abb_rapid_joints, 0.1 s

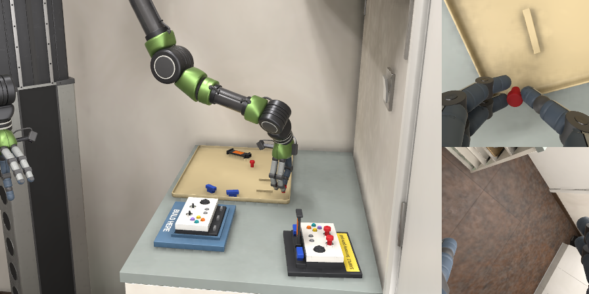R joints 0 -35 130 0 -99 0, 310 -220 1003, 58 -1 -82, 82 0 58, 126, tips 0 -75 146, 12 74 147, -12 74 147. L joints 27 21 54 -39 -73 -87, 498 503 877, 1 -4 -100, -32 95 -4, 10, tips 0 14 146, 12 -13 146, -12 -13 147. Torso joints 823. Base. Camera 1600 -653 1534, -73 61 -32, 64 77 0
T_ROB_R: MoveAbsJ [-0.1,-35.5,129.9,-0.1,-99.0,0.4], vmax, fine, tool0;
T_ROB_R: g_MoveTo 126.1;
T_ROB_R: Set_thumb [0.0,-74.9,145.6];
T_ROB_R: Set_index [11.5,73.7,146.7];
T_ROB_R: Set_middle [-11.5,73.7,146.7];
T_ROB_L: MoveAbsJ [27.0,20.8,54.4,-39.3,-73.1,-87.4], vmax, fine, tool0;
T_ROB_L: g_MoveTo 10.5;
T_ROB_L: Set_thumb [0.0,14.3,145.8];
T_ROB_L: Set_index [11.5,-13.2,146.4];
T_ROB_L: Set_middle [-11.5,-13.3,147.2];
Set_torso [823.2];
Set_base [0.0,0.0,0.0];

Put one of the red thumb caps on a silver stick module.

T_ROB_R: MoveAbsJ [-0.1,-35.5,129.9,-0.1,-99.0,0.3], vmax, fine, tool0;
T_ROB_R: Set_index [11.5,73.6,146.8];
T_ROB_R: Set_middle [-11.5,73.6,146.8];
T_ROB_L: MoveAbsJ [24.4,15.7,67.6,-38.1,-79.7,-92.4], vmax, fine, tool0;
T_ROB_L: g_MoveTo 0.0;
T_ROB_L: Set_thumb [0.0,9.6,144.4];
T_ROB_L: Set_index [11.5,-13.0,146.5];
T_ROB_L: Set_middle [-11.5,-4.7,144.0];
